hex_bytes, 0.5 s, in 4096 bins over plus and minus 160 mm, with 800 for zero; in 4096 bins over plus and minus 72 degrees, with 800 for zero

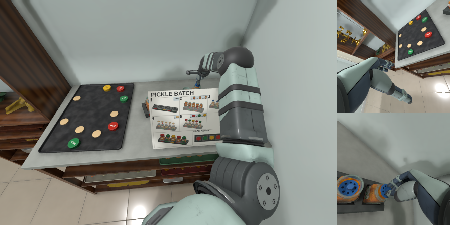R 191 503 695, 0 100 0, 19 0 98, 5, tips 13 31 105, 20 49 106, 5 47 105, -8 35 50. L -382 318 33, 0 100 0, 62 0 -78, 81, tips 13 10 103, 18 -89 104, 3 -89 105, -11 -90 102. Base. Head -39 49. Camera 640, 0 75 66, 100 0 0

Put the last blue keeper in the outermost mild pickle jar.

7FE812882800800800FFF8008008008008008008008008008008008007FC802800800800800000800800800800800800800800800800800800800800800800800
